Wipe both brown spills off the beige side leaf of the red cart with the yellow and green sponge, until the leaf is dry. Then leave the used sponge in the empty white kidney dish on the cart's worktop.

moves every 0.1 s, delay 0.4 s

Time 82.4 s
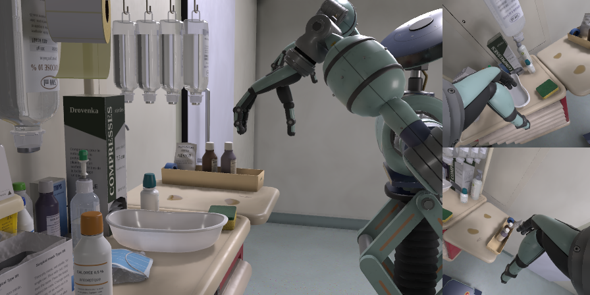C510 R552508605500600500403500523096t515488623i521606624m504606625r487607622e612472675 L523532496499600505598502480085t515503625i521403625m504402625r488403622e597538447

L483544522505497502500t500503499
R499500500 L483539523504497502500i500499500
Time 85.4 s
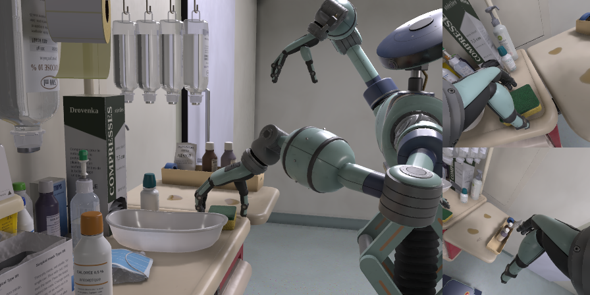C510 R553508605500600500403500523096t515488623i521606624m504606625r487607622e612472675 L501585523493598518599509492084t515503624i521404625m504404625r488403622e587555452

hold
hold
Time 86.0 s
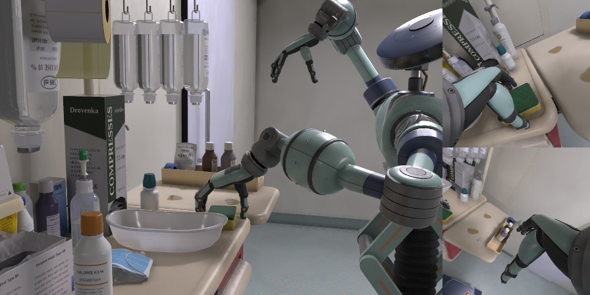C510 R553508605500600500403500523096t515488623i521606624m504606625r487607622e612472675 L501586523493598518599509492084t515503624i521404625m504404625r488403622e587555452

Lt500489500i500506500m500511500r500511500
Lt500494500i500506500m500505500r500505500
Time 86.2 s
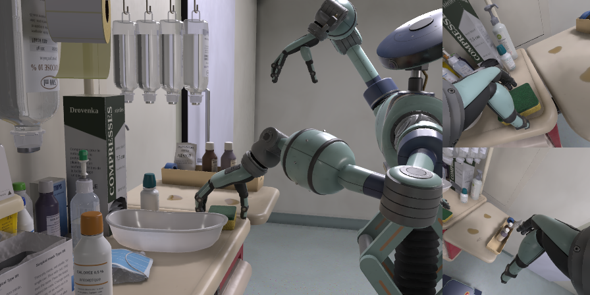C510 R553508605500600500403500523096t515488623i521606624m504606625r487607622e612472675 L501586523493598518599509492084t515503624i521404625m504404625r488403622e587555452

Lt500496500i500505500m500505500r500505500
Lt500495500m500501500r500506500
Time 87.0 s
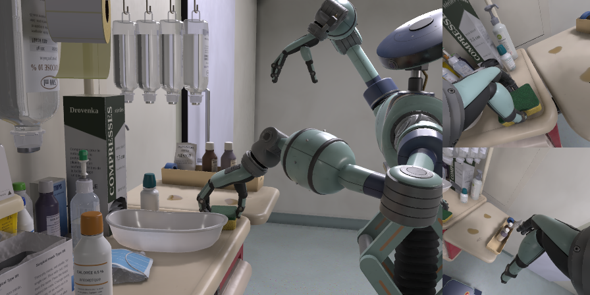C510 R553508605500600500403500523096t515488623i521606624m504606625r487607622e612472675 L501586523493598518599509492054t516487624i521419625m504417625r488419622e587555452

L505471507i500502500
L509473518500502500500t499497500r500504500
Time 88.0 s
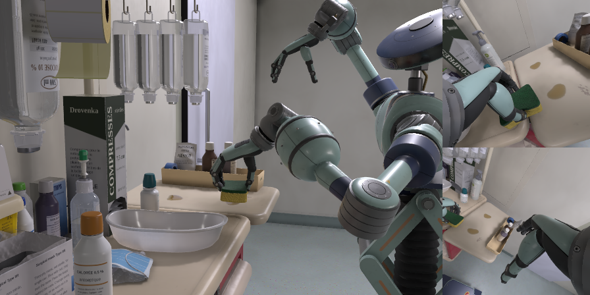C510 R553508605500600500403500523096t515488623i521606624m504606625r487607622e612472675 L508574545494598518598509484050t516487625i521422625m504422625r487425622e572564463

L510510524
L507507514501501500500
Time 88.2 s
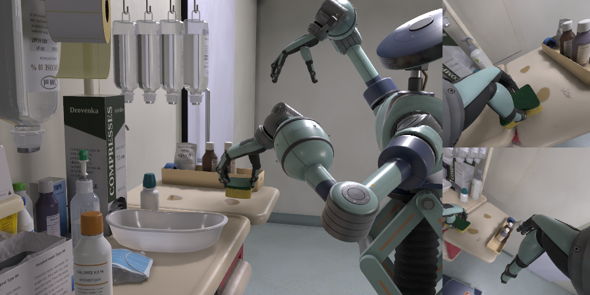C510 R553508605500600500403500523096t515488623i521606624m504606625r487607622e612472675 L511574553494598518598509481050t516487625i521422625m504422625r487425622e566567470

L504503506501501500500
hold
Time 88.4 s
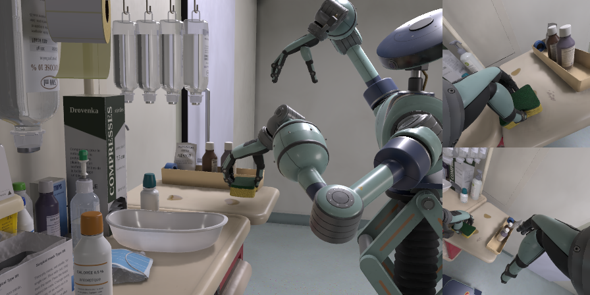C510 R553508605500600500403500523096t515488623i521606624m504606625r487607622e612472675 L515577565495598519597509476051t515488624i521422625m504422625r487425622e561571477

L501499499
hold
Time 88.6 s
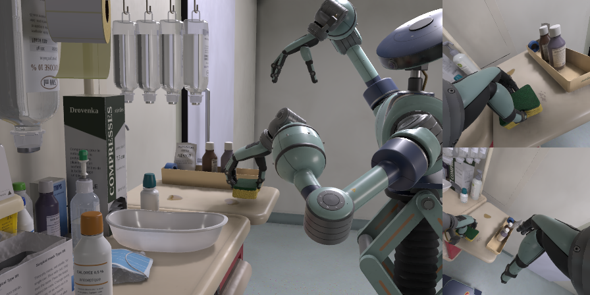C510 R553508605500600500403500523096t515488623i521606624m504606625r487607622e612472675 L516579570496598519596509475051t515488624i521422625m504422625r487425622e558573482

hold
hold
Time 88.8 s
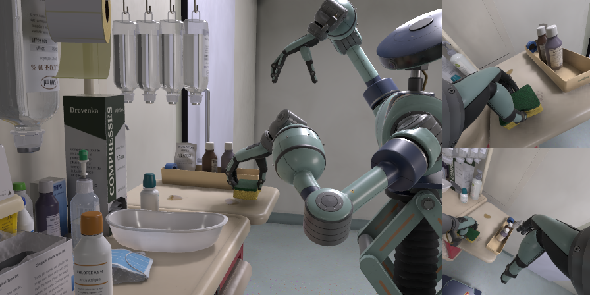C510 R553508605500600500403500523096t515488623i521606624m504606625r487607622e612472675 L517580571496598519596509474051t515488624i521422625m504422625r487425622e558574483

L501499500
hold
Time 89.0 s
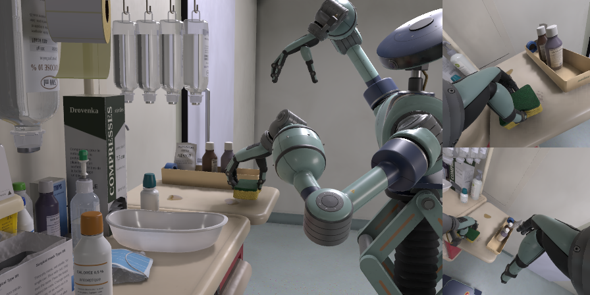C510 R553508605500600500403500523096t515488623i521606624m504606625r487607622e612472675 L517580570496598519596509474051t515488624i521422625m504422625r487425622e558574483

hold
L500505500
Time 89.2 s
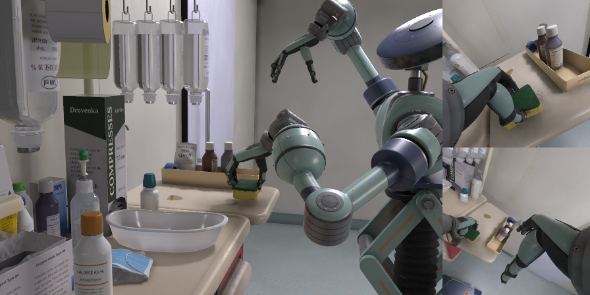C510 R553508605500600500403500523096t515488623i521606624m504606625r487607622e612472675 L517580570496598519596509474051t515488624i521422625m504422625r487425622e558574482

L498511500
L493513501
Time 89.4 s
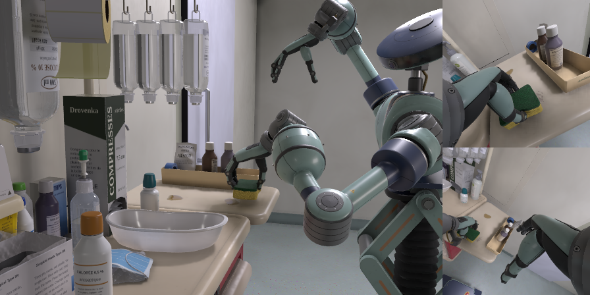C510 R553508605500600500403500523096t515488623i521606624m504606625r487607622e612472675 L516580570496598519596509474051t515488624i521422625m504422625r487425622e558574482

L487512502
L480507504
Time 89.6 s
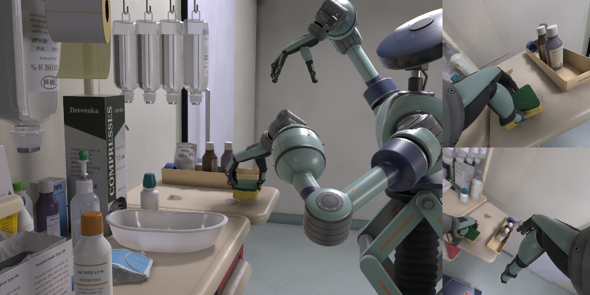C510 R553508605500600500403500523096t515488623i521606624m504606625r487607622e612472675 L516580571496598519596509474051t515488624i521422625m504422625r487425622e558574483

L474501506
L472499506
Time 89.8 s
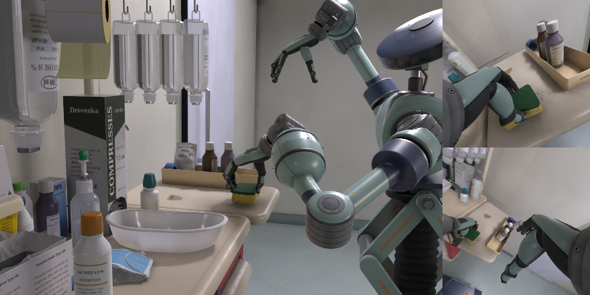C510 R553508605500600500403500523096t515488623i521606624m504606625r487607622e612472675 L515583571496598519596509474051t515488624i521422625m504422625r487425622e559575482

L472499506
L472499506
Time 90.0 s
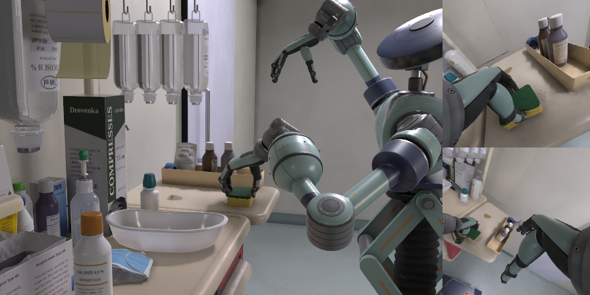C510 R553508605500600500403500523096t515488623i521606624m504606625r487607622e612472675 L512586571496598519596509474051t515488624i521422625m504422625r487425622e559577483

L472499506
L472499507
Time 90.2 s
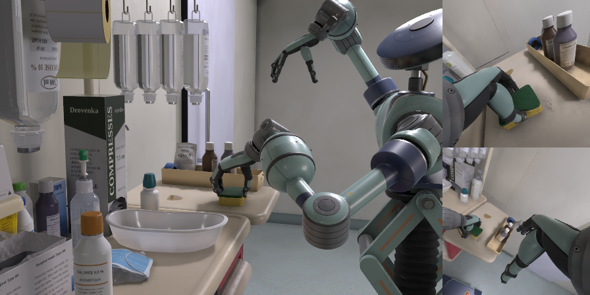C510 R553508605500600500403500523096t515488623i521606624m504606625r487607622e612472675 L505586573496598519596509474051t515488624i521422625m504422625r487425622e558577485

L472499507e487494520
L472499506
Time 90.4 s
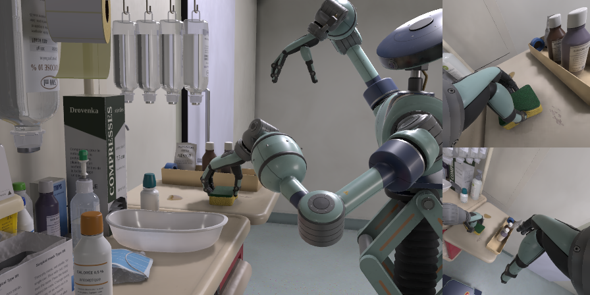C510 R553508605500600500403500523096t515488623i521606624m504606625r487607622e612472675 L500586574496598519596509474051t515488624i521422625m504422625r487425622e556577488

L472499506
L472499506
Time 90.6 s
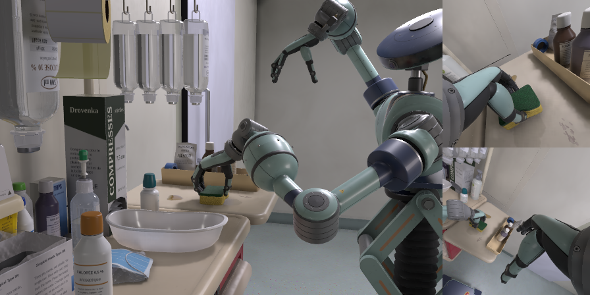C510 R553508605500600500403500523096t515488623i521606624m504606625r487607622e612472675 L492586575496598519596509474051t515488624i521422625m504422625r487425622e554576491

L472499506
L472499507
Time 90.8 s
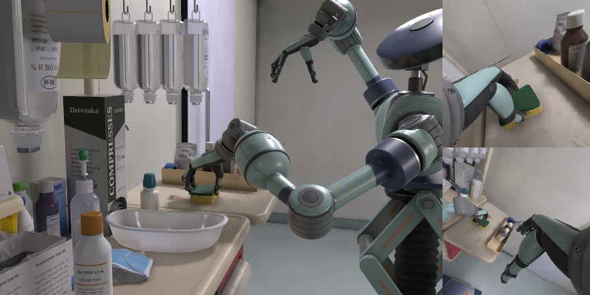C510 R553508605500600500403500523096t515488623i521606624m504606625r487607622e612472675 L485586577496598519596509474051t515488624i521422625m504422625r487425622e551575494

L473499506
L476499506
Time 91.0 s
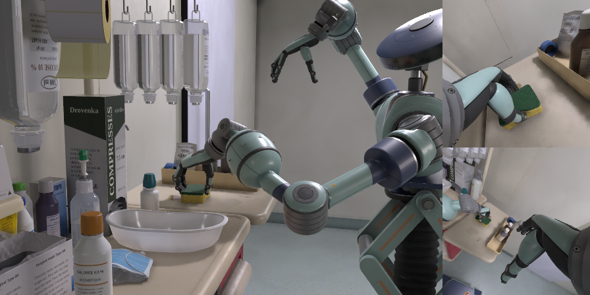C510 R553508605500600500403500523096t515488623i521606624m504606625r487607622e612472675 L479586578496598519596509474051t515488624i521422625m504422625r487425622e549574498

L483499504
L498499500
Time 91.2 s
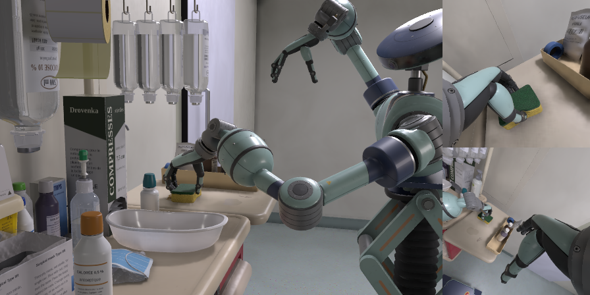C510 R553508605500600500403500523096t515488623i521606624m504606625r487607622e612472675 L472586580496598519596509474051t515488624i521422625m504422625r487425622e547572502

L512499497
L522499495500500500500
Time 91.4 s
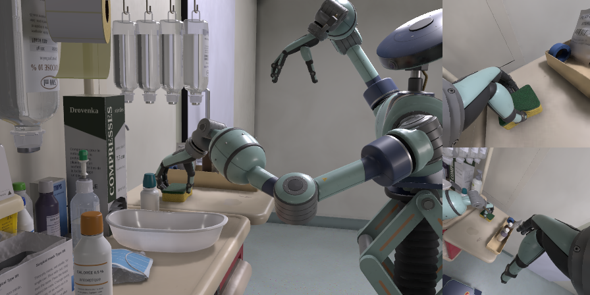C510 R553508605500600500403500523096t515488623i521606624m504606625r487607622e612472675 L466586581496598519596509474051t515488624i521422625m504422625r487425622e545571506

L527498493
L529495491
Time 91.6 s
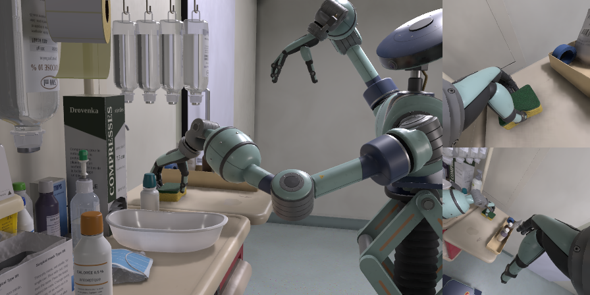C510 R553508605500600500403500523096t515488623i521606624m504606625r487607622e612472675 L463586582496598519596509474051t515488624i521422625m504422625r487425622e544570509

L530491490
L531487487
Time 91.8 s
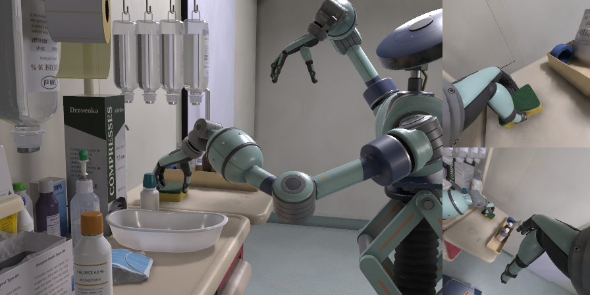C510 R553508605500600500403500523096t515488623i521606624m504606625r487607622e612472675 L466586581496598519596509474051t515488624i521422625m504422625r487425622e545570508

L531483485e504495486
L531483485e505494484
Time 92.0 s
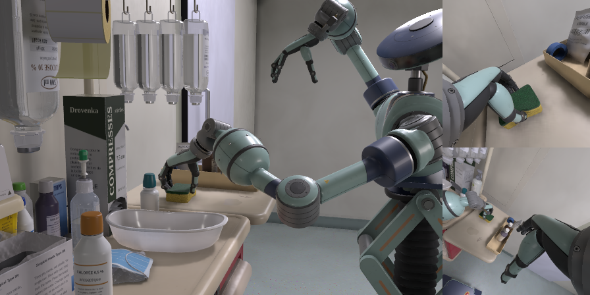C510 R553508605500600500403500523096t515488623i521606624m504606625r487607622e612472675 L470586580496598519596509474051t515488624i521422625m504422625r487425622e546572504

L529483486
L524487488
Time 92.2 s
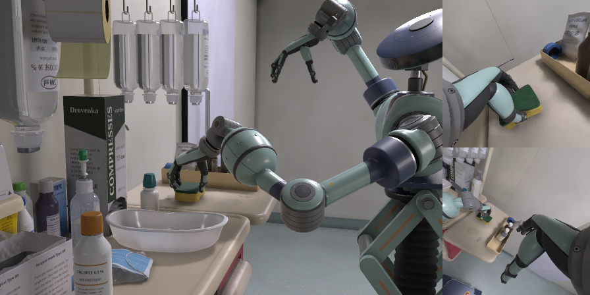C510 R553508605500600500403500523096t515488623i521606624m504606625r487607622e612472675 L478584577496598519596509474051t515488624i521422625m504422625r487425622e548573500

L516491492
L508495496
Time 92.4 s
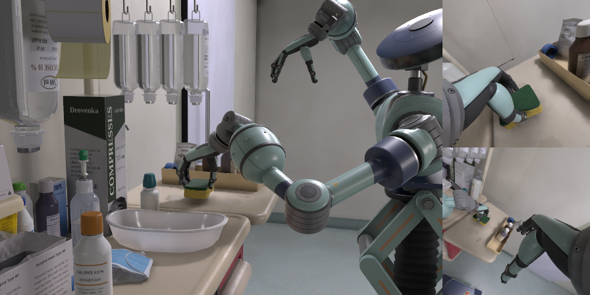C510 R553508605500600500403500523096t515488623i521606624m504606625r487607622e612472675 L485580574496598519596509474051t515488624i521422625m504422625r487425622e550572495

hold
hold
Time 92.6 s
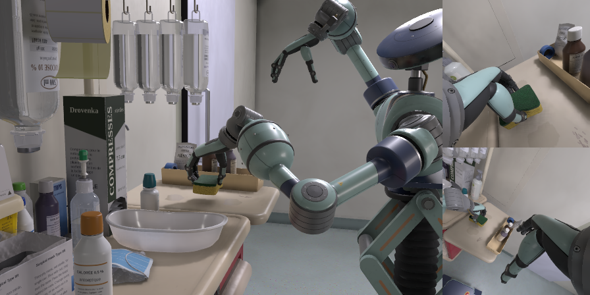C510 R553508605500600500403500523096t515488623i521606624m504606625r487607622e612472675 L491576571496598519596509474051t515488624i521422625m504422625r487425622e552571490

L502499500
L502498499
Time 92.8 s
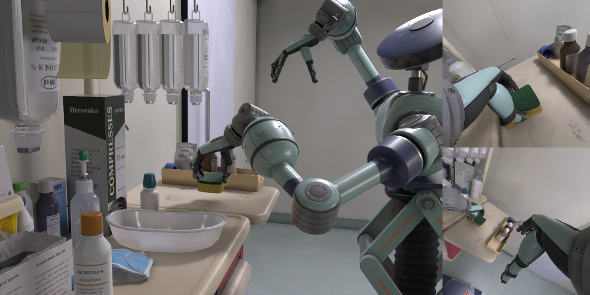C510 R553508605500600500403500523096t515488623i521606624m504606625r487607622e612472675 L493575570496598519596509474051t515488624i521422625m504422625r487425622e553570488

L500496492
L497493483
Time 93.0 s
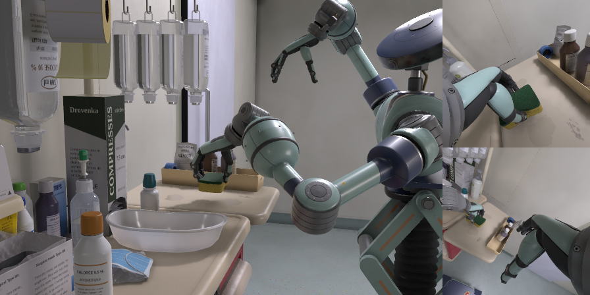C510 R553508605500600500403500523096t515488623i521606624m504606625r487607622e612472675 L493575569496598519596509474051t515488624i521422625m504422625r487425622e553570488

L495490471500499500500
L492487460500498500500
